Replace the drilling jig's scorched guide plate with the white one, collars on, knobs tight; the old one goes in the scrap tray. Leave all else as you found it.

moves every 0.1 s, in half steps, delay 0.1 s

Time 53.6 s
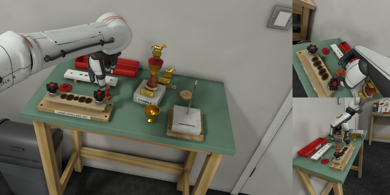C538 R467641441501600501470500595039t512541674i534601678m509601678r486557594l469556585e428570324

R494502453500510500500t512491503
R518502457499508502500t507489503
R533502467499508502500t502487503
R543500485500508500500t497489502
R545498502500508500500t494491501
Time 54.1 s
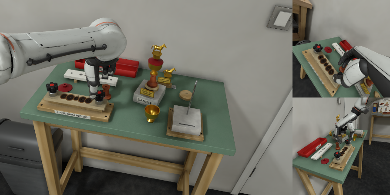C538 R470641432500600501478499598049t531531677i534601678m509601678r486557594l469556585e424565316

R540498519500506500500t492496500
R528498534500506500500t491501499
R506500541501508498500t492506499
R485498540501508498500t495509498
R468496529501506498500t500511499
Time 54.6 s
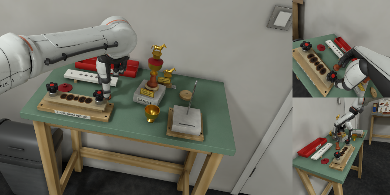C538 R475641439500600500484500599057t514523677i534601678m509601678r486557594l469556585e428569322

R457496513502508501500t505512499
R452498493502508501500t510510500
R457498474500510500500t515505501
R475500460500510500500t514495502
R496502453499510502500t511488503
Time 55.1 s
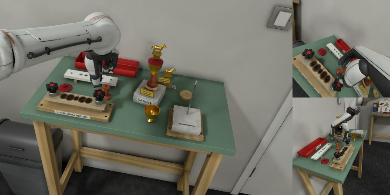C538 R466640438501600501490499599036t523544674i534601678m509601678r486557594l469556585e421565317

R520502458499508502500t505487502
R535500468500508500500t500486502
R545500485500508500500t496489501
R547500502500508500500t493493501
R538500522498506499500t492498500
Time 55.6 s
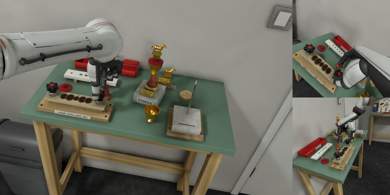C538 R473640432500600501497499600053t530526677i534601678m509601678r486557594l469556585e422563313

R524498535498506499500t491503500
R504498540501508498500t493507499
R484496537502508499500t497511499
R466496526502508499500t502512499
R455498513502508501500t508513500
